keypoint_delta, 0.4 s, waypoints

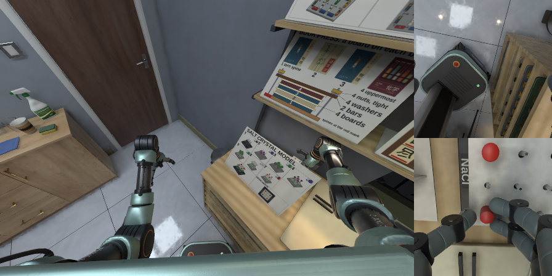R 553 736 391, 0 100 0, 70 0 71, 12, tips 0 -15 145, 12 14 146, -12 14 147. L -232 654 333, 0 100 0, 65 0 76, 126, tips 0 75 145, 12 -74 147, -12 -74 147. Base. Camera 1618, 0 76 65, 100 0 0

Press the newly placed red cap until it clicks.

R500500500507501507494501494t500504500i500496500m500494500 L500500500 B500500500
